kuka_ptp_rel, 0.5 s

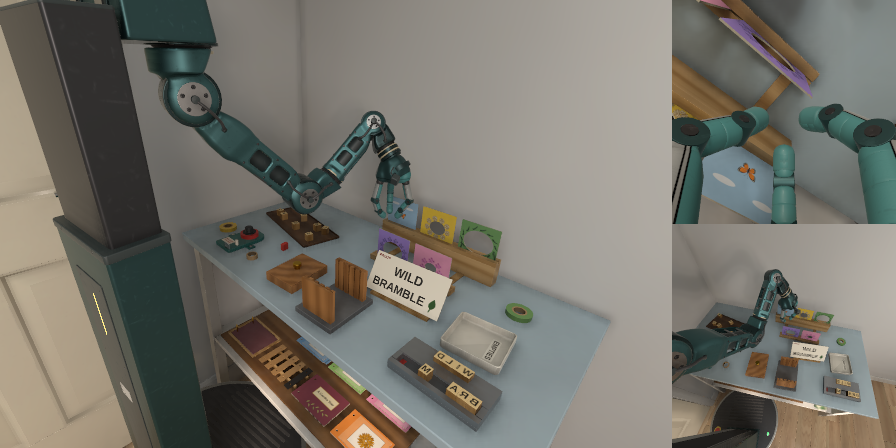R joints 22 38 96 -40 -109 -137, 498 -246 148, -2 -3 -100, -5 100 -3, 29, tips 0 -23 152, 19 11 153, -20 11 152. Torso joints 631. Camera -330 -689 538, 72 55 -42, 62 -79 2

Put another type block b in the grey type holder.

PTP_REL {A1 -15.77, A2 -8.61, A3 10.72, A4 7.48, A5 3.50, A6 -8.93}
GRIP(28.1)
